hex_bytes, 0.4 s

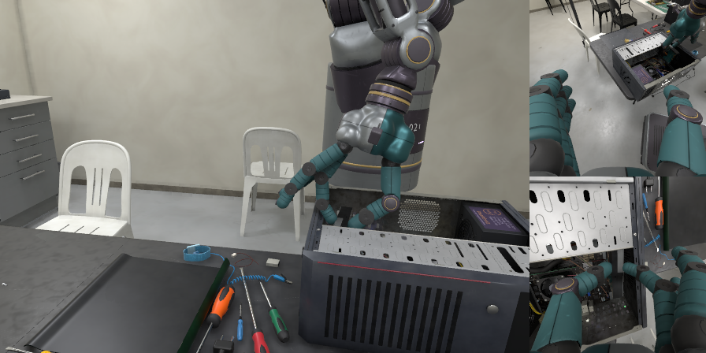R 169 320 711, -31 94 -15, -91 -25 32, 20, tips 0 -26 230, 37 124 232, 0 23 233, -37 138 227. L 748 103 819, -55 54 -64, -75 1 66, 202, tips 0 120 232, 37 -117 234, 0 -117 234, -37 -117 234. Camera 489, 0 31 95, 100 -2 0

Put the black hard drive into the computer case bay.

82180A8018057FD7E5F8C800800800800800800800800800800800800800800800800800800000800800800800800800800800800800800800
